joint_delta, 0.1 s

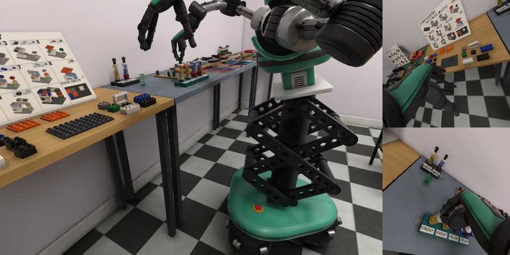R joints 133 28 -106 112 76 -88 105, 519 -46 936, 1 0 -100, 93 -37 0, 3, tips 13 37 124, 24 52 125, 6 57 126, -10 43 56, -22 42 51. L joints 120 114 -68 130 92 -89 27, 361 432 1021, -1 -1 -100, -98 -19 1, 96, tips 15 12 123, 21 -106 124, 4 -106 125, -13 -107 122, -28 -104 102. Torso joints 148. Base. Camera 139 951 1042, 29 -87 -41, -95 -30 -3

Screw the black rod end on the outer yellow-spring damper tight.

R496526504519484534442502t500499500i500501500m500502500r499500500l500500500 B500500500
